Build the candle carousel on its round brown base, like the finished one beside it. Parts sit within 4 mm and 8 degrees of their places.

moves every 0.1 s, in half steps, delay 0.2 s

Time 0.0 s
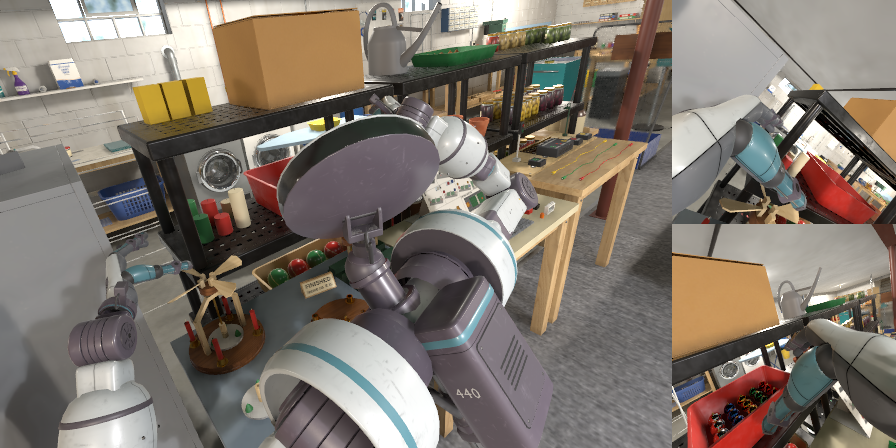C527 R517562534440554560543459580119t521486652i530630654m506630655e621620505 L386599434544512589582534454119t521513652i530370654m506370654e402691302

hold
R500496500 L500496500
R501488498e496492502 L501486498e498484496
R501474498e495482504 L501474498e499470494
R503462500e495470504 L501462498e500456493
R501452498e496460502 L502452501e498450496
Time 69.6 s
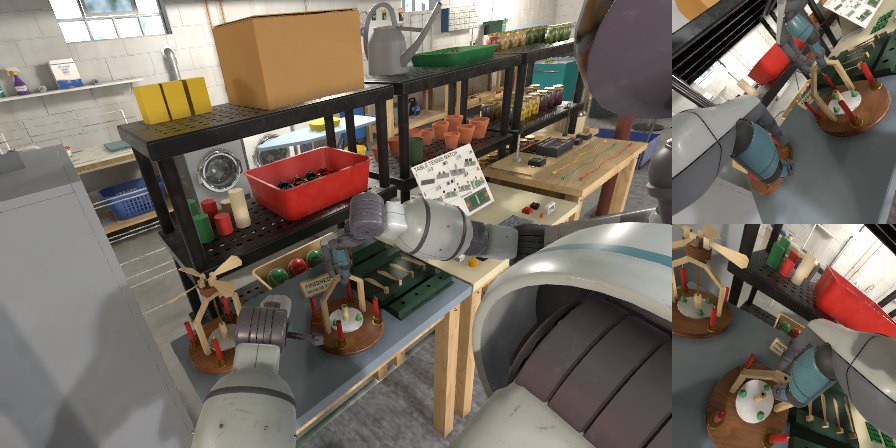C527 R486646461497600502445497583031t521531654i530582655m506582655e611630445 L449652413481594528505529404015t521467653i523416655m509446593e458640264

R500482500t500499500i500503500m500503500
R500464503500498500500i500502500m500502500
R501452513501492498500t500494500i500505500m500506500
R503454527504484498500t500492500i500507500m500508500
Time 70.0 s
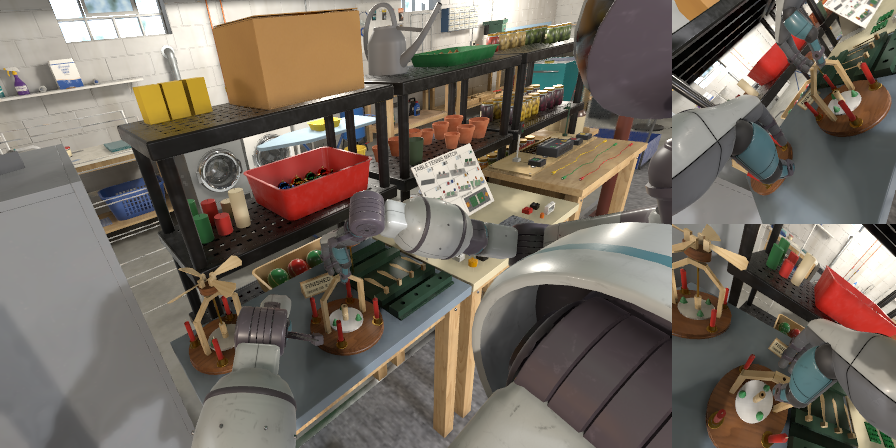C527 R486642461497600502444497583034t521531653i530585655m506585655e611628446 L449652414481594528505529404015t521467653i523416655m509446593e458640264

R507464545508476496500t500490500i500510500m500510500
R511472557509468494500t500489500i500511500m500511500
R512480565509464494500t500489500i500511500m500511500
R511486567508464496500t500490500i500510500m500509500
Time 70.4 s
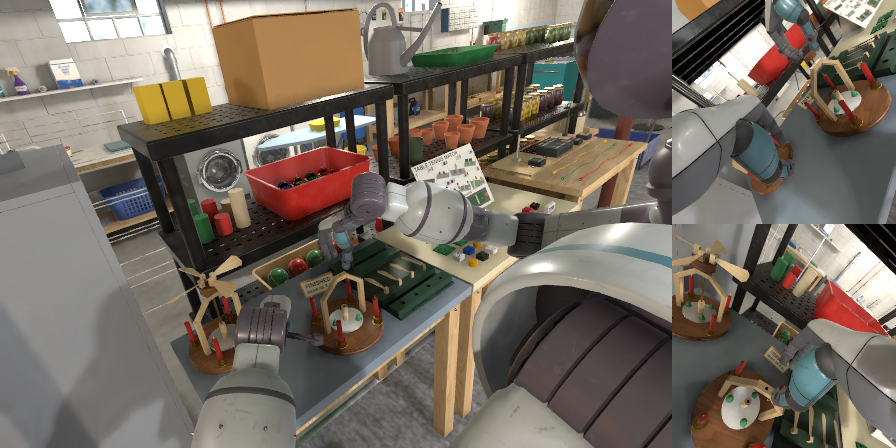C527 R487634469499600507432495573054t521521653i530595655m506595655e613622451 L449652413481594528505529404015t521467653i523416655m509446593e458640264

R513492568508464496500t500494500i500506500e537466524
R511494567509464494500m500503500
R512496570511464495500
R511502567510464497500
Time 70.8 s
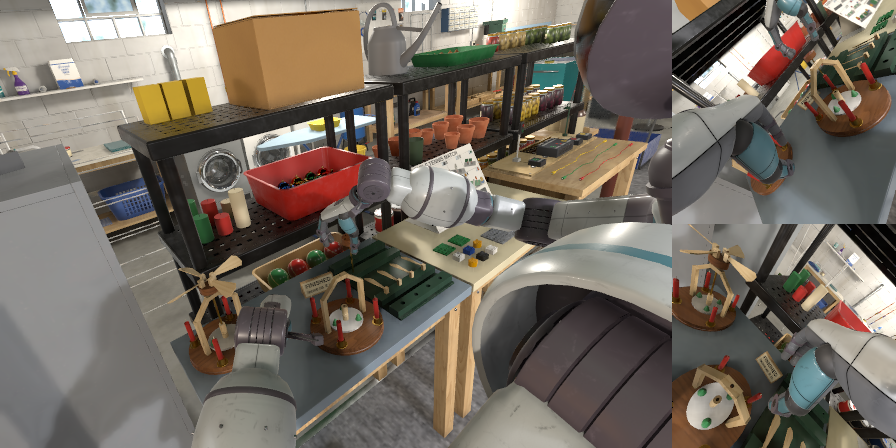C527 R490632483501599513415494553072t521512653i530604655m506604655e620615456 L449652414481594528505529404015t521467653i523416655m509446593e458640264

R513502568510464497500
R513504568509464494500
R513508568509464494500
R510510566511462495500
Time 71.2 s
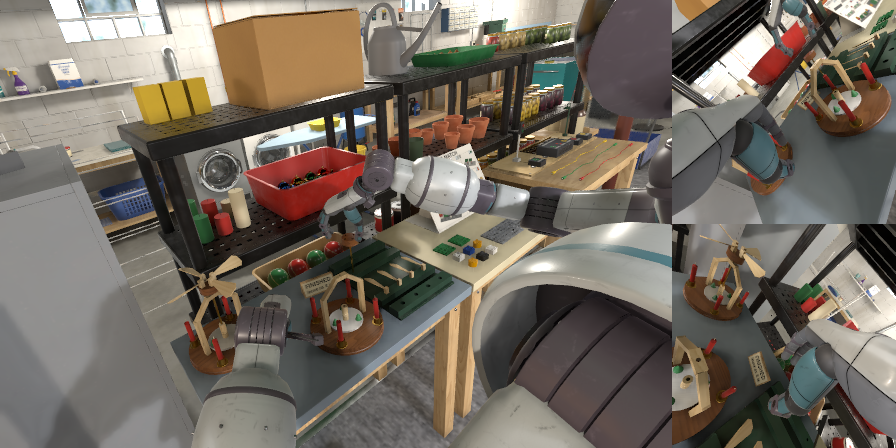C527 R492633497501598520404495529073t521511653i530604655m506605655e624610458 L449652413481594528505529404015t521467653i523416655m509446593e458640264

R511516564511462495500
R512518565511464495500
R512526563509466494500
R510534554508470496500
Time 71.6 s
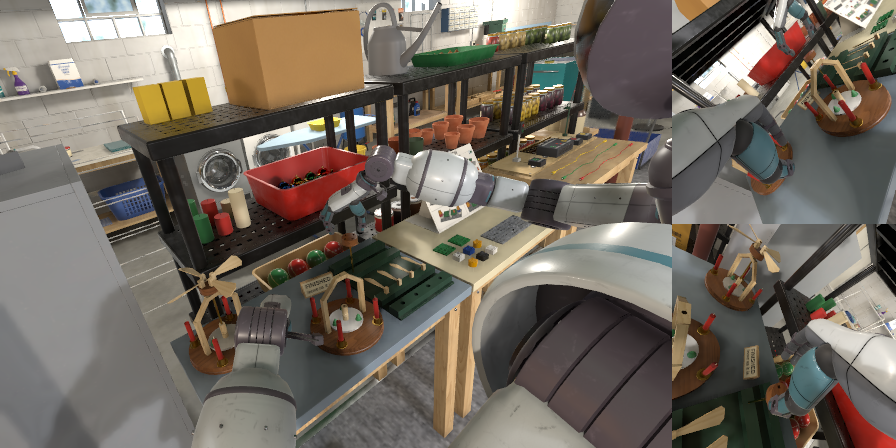C527 R494635511498596527400498502073t521511653i530604655m506605655e624606460 L449652413481594528505529404015t521467653i523416655m509446593e458640264

R506546536505480496500
R503554520504490498500
R501550506
R502538501
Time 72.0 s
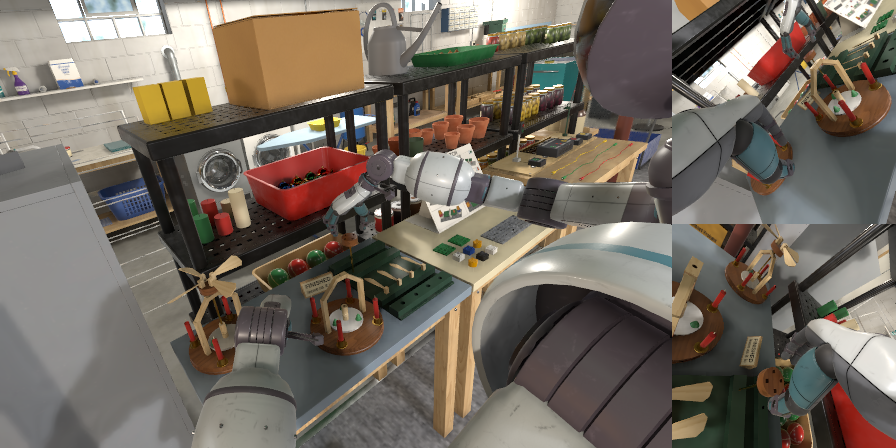C527 R495644519496595530401500487073t521511653i530604655m506605655e621607459 L449652414481594528505529404015t521467653i523416655m509446593e458640264

R500518500
hold
hold
hold
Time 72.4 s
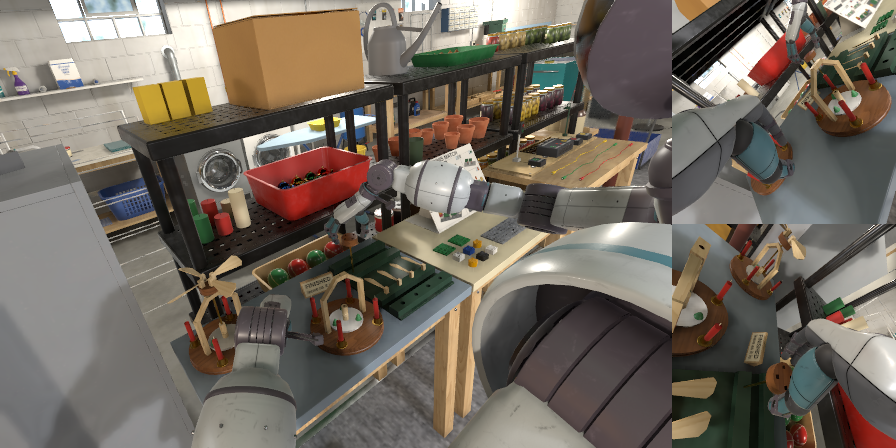C527 R496649519496595531401500487073t521511653i530604655m506605655e621609458 L449652414481594528505529404015t521467653i523416655m509446593e458640264

R501506498
R501510498t500503500i500499500m500498500
R503512500t500506500i500495500m500495500
R502508501t500509500i500492500m500491500
Rt500511500i500490500m500489500e503496502
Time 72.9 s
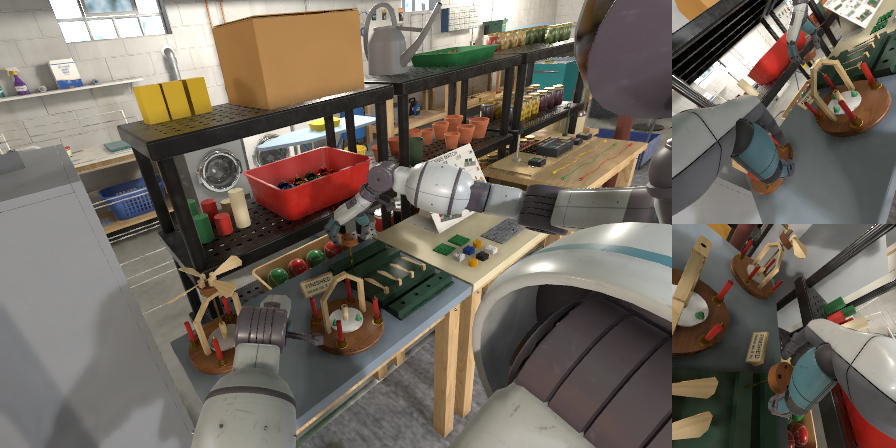C527 R496650519496595531401501487069t521514653i530603655m506603655e622610458 L449652413481594528505529404015t521467653i523416655m509446593e458640264

Rt500511500i500489500m500489500
Rt500510500i500489500m500489500
Rt500498500i500499500m500499500
Rt500503499i500499499m500500499
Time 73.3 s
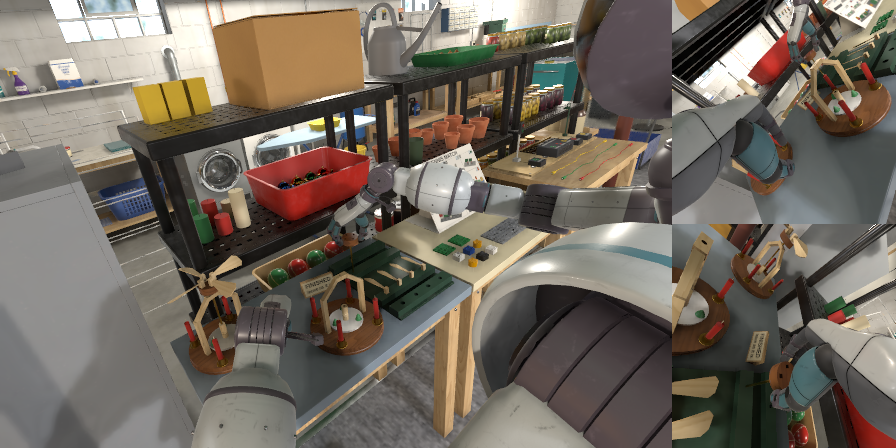C527 R496651519496595531401500487050t521522654i530592655m506592655e622609458 L449652414481594528505529404015t521467653i523416655m509446593e458640264

Rt501508499i500498499m500500499
Rt501510498i500495499m500498499
R500498500
R498486499t500510499i500493499m500495499
R498472499t500509499
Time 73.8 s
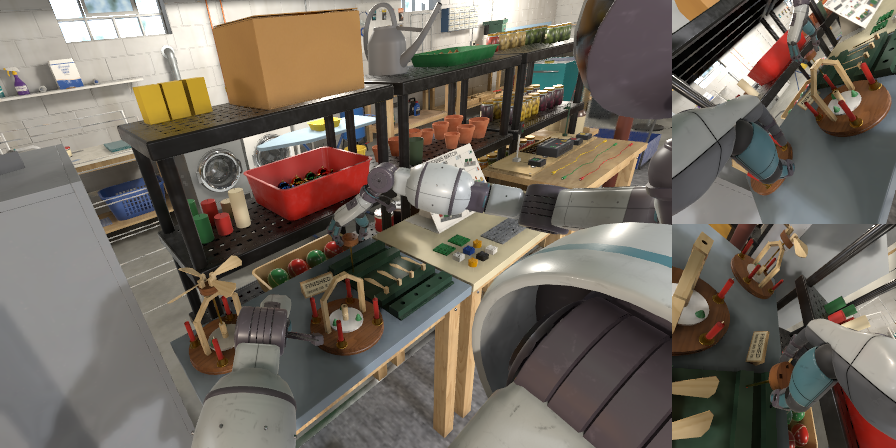C527 R496651519496595531401500487050t522523653i530592655m506593655e622609458 L449652414481594528505529404015t521467653i523416655m509446593e458640264

R500460500
R501454496
R497438476500494500500
R494426457499490502500
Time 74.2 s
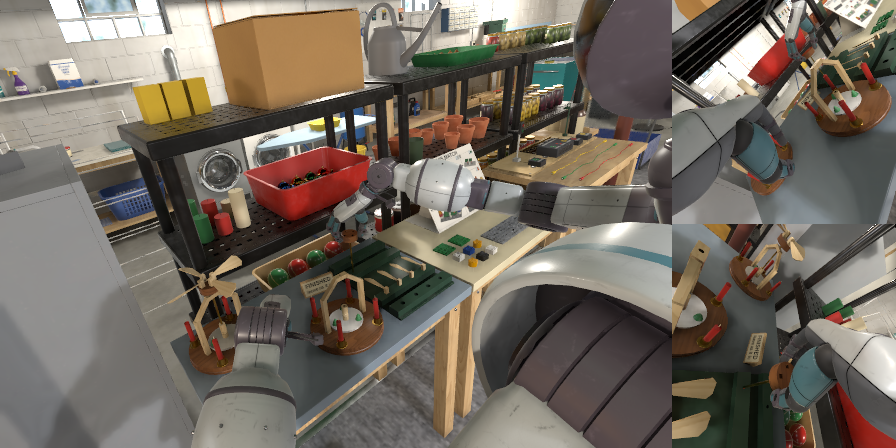C527 R496645519496595531401500487049t522522653i530592655m506592655e622607460 L449652414481594528505529404015t521467653i523416655m509446593e458640264

R492420433497486500500
R489420419498484499500e507474510
R488422410498484499500e505472511
R489426409498484499500
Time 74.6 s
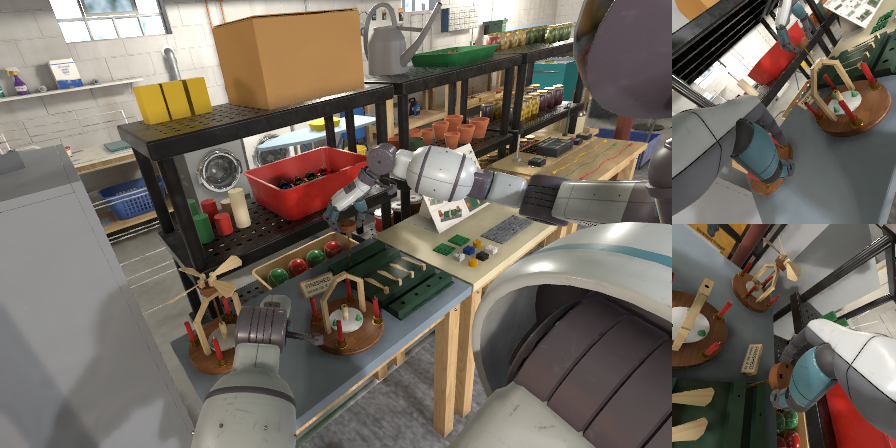C527 R495631509493595530402500479049t522522653i530592655m506592655e624602461 L449652414481594528505529404015t521467653i523416655m509446593e458640264

R489432406497482500500
R488432403497482500500
R488436400497482500500
R486436399498484499500
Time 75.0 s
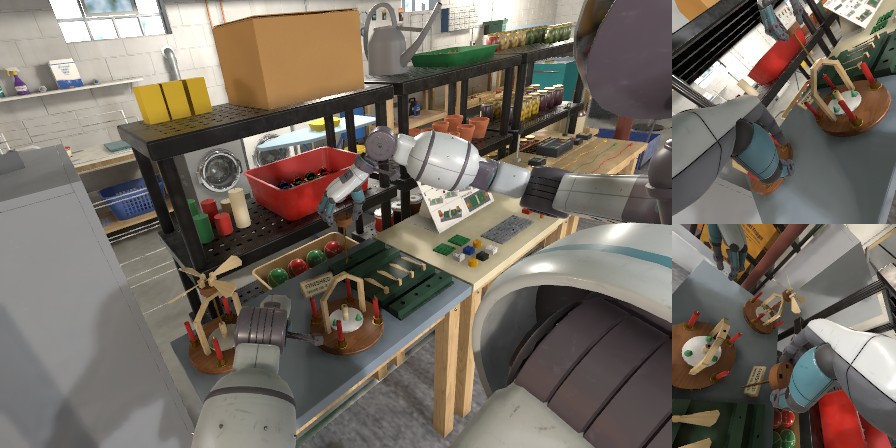C527 R492616490490595529405500468049t522522653i530592655m506592655e624598463 L449652414481594528505529404015t521467653i523416655m509446593e458640264

R485442401498484499500
R487448405497484500500
R490468421496486499500e483488500
R493486441497488500500
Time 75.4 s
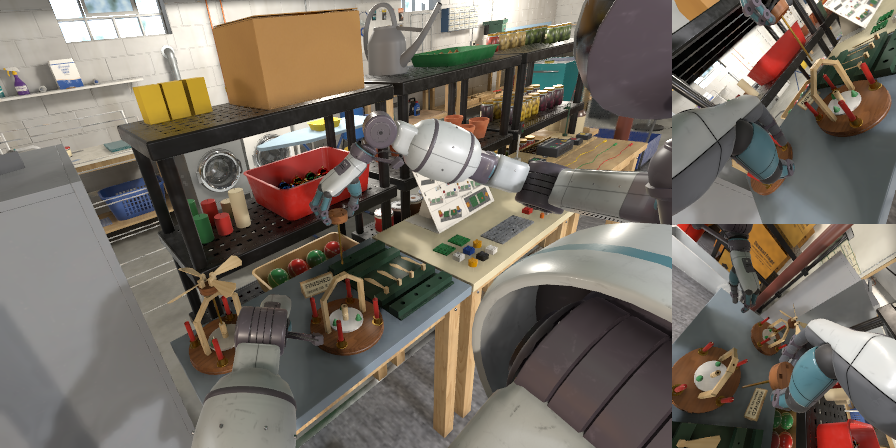C527 R489603470487595527410500457049t522522653i530592655m506592655e620595463 L449652413481594528505529404015t521467653i523416655m509446593e458640264

R496504470
R498516489498498499500
R500512500
hold
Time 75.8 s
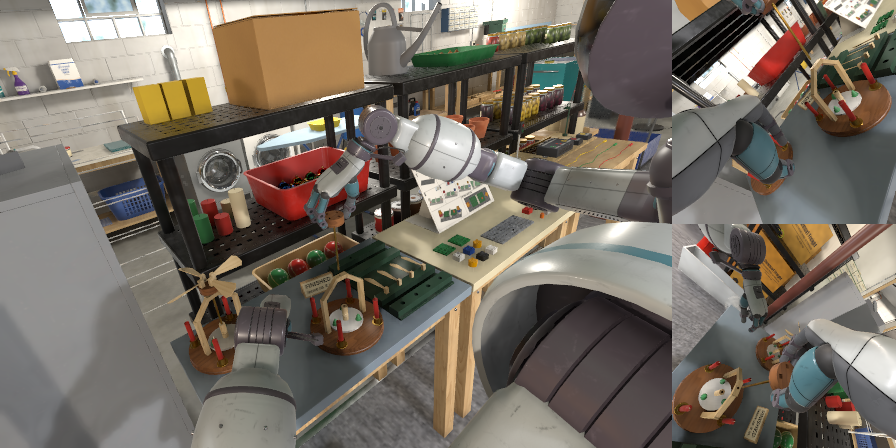C527 R488601460485596525413499451049t522522653i530592655m506592655e618595463 L449652413481594528505529404015t521467653i523416655m509446593e458640264

hold
hold
R499502502
R497504500500500497500
R497506500
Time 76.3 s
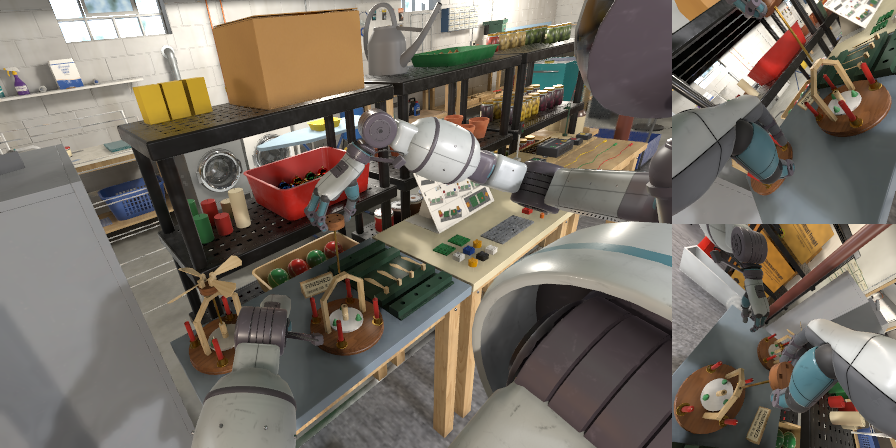C527 R488602459486596525413499452049t522522653i530592655m506592655e618596463 L449652413481594528505529404015t521467653i523416655m509446593e458640264

R498504499501500498500
R500504500
hold
hold
